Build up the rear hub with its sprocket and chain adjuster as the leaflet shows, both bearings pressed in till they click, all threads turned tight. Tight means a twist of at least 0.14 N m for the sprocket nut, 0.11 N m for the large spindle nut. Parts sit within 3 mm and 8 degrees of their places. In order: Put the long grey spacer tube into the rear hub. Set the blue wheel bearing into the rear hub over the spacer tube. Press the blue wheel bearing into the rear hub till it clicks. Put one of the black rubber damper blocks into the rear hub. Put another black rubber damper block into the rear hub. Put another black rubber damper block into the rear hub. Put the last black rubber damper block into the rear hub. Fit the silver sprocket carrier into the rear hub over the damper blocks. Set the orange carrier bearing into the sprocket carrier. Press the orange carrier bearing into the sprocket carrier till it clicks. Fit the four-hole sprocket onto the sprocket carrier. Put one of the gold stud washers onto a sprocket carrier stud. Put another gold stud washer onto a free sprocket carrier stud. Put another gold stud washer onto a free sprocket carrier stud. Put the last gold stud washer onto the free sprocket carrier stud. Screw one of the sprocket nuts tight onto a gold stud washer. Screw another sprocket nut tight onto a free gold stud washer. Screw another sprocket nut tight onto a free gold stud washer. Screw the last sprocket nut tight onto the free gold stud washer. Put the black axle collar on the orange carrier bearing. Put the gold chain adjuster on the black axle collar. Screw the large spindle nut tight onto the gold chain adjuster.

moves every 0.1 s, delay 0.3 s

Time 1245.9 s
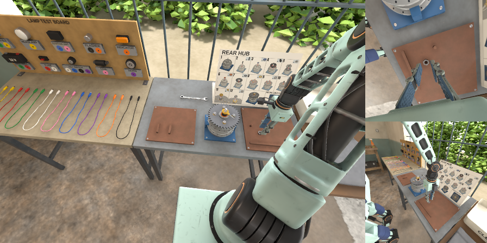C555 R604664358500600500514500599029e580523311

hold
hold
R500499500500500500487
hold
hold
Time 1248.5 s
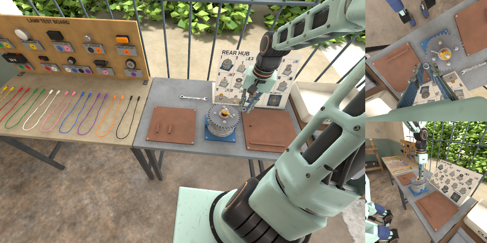C555 R564626364501600500401501517019e565505292

R489505502500493501500e509505505
hold
hold
hold
hold
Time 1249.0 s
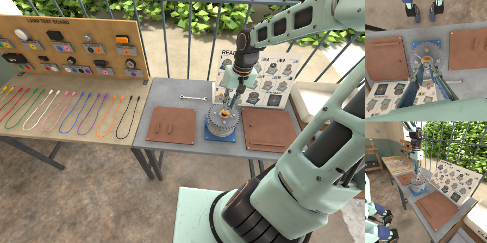C555 R553627366500600500400500492019e568507294

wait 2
R500501501
R500503503
R499505504e506505504
R499505503e507506504
R500505503e507505504
R499504503e506504505
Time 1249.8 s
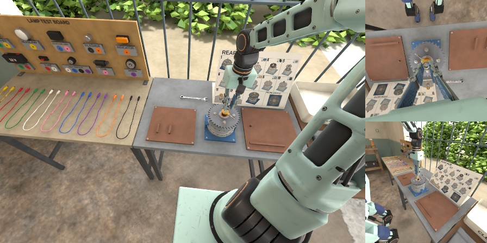C555 R553628367500600500400500492019e569508295

R499505503
R500505501
R500505500
R500506500
R500506500
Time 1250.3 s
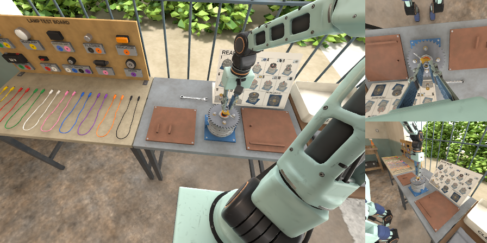C555 R552631368500600500400500492019e572511298

R500506500
R500505500500500500506
R500500500
hold
hold
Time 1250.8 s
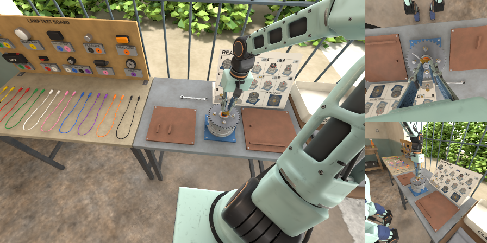C555 R552633368500600500400500492019e572512299

hold
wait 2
R500500500500524500500
R500500500500548500500
R499500500500557500500
R499500501500557500500
